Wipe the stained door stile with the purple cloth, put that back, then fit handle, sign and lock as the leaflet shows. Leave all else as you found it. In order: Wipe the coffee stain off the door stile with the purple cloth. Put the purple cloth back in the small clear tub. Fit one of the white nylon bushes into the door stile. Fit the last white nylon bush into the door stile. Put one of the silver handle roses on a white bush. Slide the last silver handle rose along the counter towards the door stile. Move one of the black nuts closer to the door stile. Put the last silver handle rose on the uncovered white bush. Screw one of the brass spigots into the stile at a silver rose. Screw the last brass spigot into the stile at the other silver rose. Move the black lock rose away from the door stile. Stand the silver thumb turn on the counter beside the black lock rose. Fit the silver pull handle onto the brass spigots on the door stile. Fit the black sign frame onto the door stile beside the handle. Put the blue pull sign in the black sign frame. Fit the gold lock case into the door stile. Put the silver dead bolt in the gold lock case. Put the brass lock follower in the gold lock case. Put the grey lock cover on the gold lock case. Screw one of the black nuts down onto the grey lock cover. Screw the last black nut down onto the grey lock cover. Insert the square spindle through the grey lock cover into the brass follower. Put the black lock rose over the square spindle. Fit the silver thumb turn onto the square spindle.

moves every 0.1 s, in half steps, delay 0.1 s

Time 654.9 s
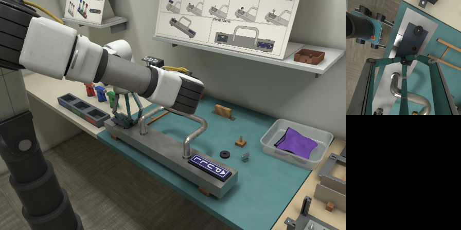C531 R447644480500600500578500563014t500487697i515505698m492508698e498576405

hold
R495496503500530500500e499504498
R495496503500562500500t501521492i463488483m526480486
R495496503500588500500
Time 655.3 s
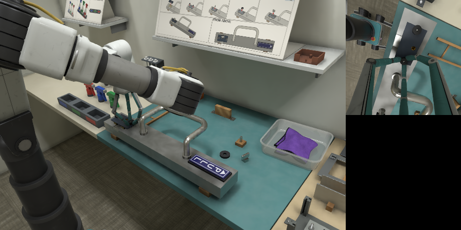C531 R447644480500600500585500552014t500487697i515505698m491508698e498577405

R495496503500598500500t501521492i462489482
R495496503502602499500
R496496505502596499500t501521492i461490482m525479486e478532489
R496496502499570498500t501521492i460491482m524475485
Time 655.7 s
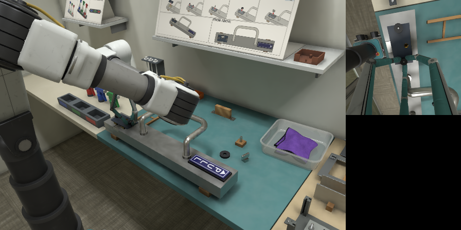C531 R447644481500600500600500506014t500487697i514503698m492511698e495582403

Rt501520492i461495483m524473484
R497496499500516500500t501520492i461497483m523471484
Rt501520492i461499483m522469484
Rt501520493i460499483m521469484
